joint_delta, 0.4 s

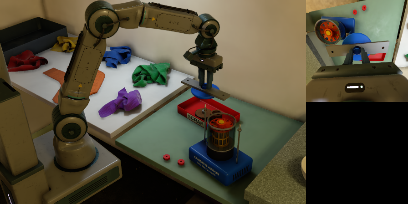R joints 25 19 -2 89 1 72 -31, 509 -233 1072, 0 0 -100, -6 100 0, 23. Torso joints 470. Base. Camera -426 -1059 1792, 54 65 -54, 75 -66 -5

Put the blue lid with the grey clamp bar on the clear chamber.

R579531459446516522453494 B500500500
